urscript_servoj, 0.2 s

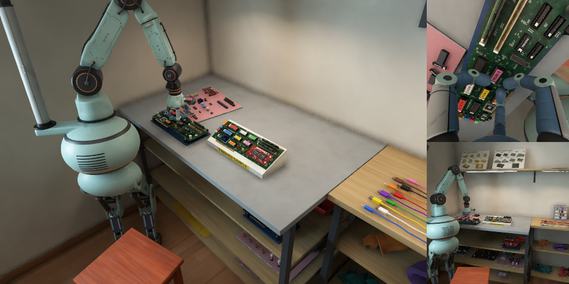R joints 78 31 133 26 17 132, 44 -350 49, 0 0 -100, -56 83 0, 20, tips 0 -21 129, 11 12 130, -11 13 129. Torso joints 281. Base. Camera -1304 -469 805, 83 -2 -55, -7 -100 -6
servoj([1.3684, 0.5324, 2.3210, 0.4608, 0.2898, 2.3014])
rq_move(219)
set_thumb([0.000, -0.021, 0.129])
set_index([0.011, 0.012, 0.130])
set_middle([-0.011, 0.013, 0.129])
set_torso([0.281])
set_base([0.000, 0.000, 0.0000])

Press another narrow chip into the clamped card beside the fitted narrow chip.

servoj([1.3645, 0.4850, 2.3200, 0.3977, 0.3336, 2.2931])
rq_move(208)
set_thumb([0.000, -0.021, 0.131])
set_index([0.017, 0.012, 0.132])
set_middle([-0.018, 0.012, 0.132])
set_base([0.000, 0.000, -0.0001])
